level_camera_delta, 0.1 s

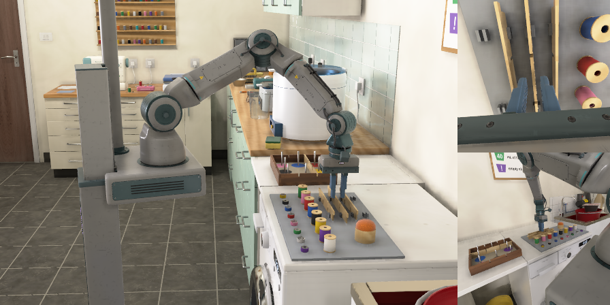R 336 567 1567, 0 100 0, -100 0 -4, 19. Base. Camera 624, 0 27 96, 100 0 0

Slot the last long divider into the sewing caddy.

R500517500500500500500 B500500500
